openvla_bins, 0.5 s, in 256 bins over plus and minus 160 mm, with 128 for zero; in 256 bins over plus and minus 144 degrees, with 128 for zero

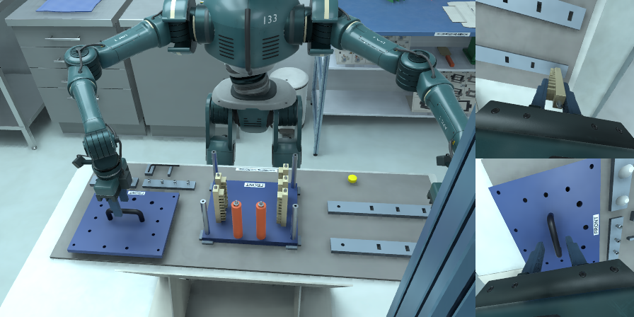R -308 122 1083, 4 74 67, 9 -67 74, 42. L 488 158 967, 5 74 67, 99 4 -11, 26. Base. Camera 901, -4 -74 -67

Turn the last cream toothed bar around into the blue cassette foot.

128 128 128 128 128 128 98 88 86 110 129 135 135 1 128 128 128
